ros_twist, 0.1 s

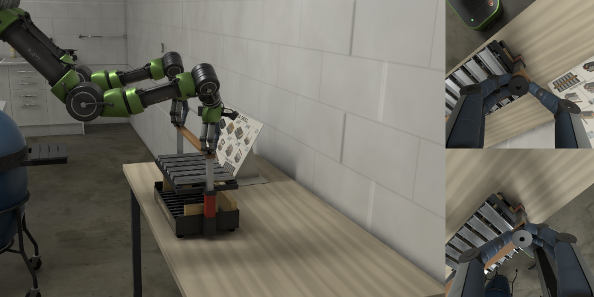R 707 -270 306, 0 0 -100, -59 -80 0, 23, tips 0 -19 143, 12 16 145, -12 26 147. L 704 125 307, -1 0 -100, 63 78 0, 24, tips 0 20 144, 12 -21 146, -12 -19 146. Base. Camera 249 -1731 728, 31 91 -26, 95 -31 2

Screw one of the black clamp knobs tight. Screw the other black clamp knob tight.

right_twist: {linear: {x: 0.000, y: -0.004, z: 0.001}, angular: {x: 0.06, y: -0.01, z: 0.94}}
right_gripper: {position: 0.021}
right_thumb: {thumb_x: 0.000, thumb_y: -0.050, thumb_z: 0.020}
right_index: {index_x: 0.000, index_y: 0.030, index_z: 0.010}
right_middle: {middle_x: 0.000, middle_y: 0.058, middle_z: 0.011}
left_twist: {linear: {x: 0.000, y: 0.000, z: 0.000}, angular: {x: 0.04, y: -0.03, z: 0.93}}
left_gripper: {position: 0.022}
left_thumb: {thumb_x: 0.000, thumb_y: 0.042, thumb_z: 0.010}
left_index: {index_x: 0.000, index_y: -0.050, index_z: 0.010}
left_middle: {middle_x: 0.000, middle_y: -0.040, middle_z: 0.010}
cmd_vel: {linear: {x: 0.000, y: 0.000}, angular: {z: 0.00}}
